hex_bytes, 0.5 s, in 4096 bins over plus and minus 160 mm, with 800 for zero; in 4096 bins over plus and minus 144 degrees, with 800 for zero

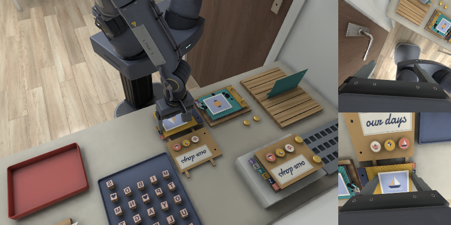R 20 635 424, 0 100 0, -91 0 -42, 93. L 300 312 882, 0 100 0, -70 0 -71, 110. Base. Camera 668, 0 81 59, 100 -1 0

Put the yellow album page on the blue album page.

7FE80377C8008008001C5800800800800800800000800800800
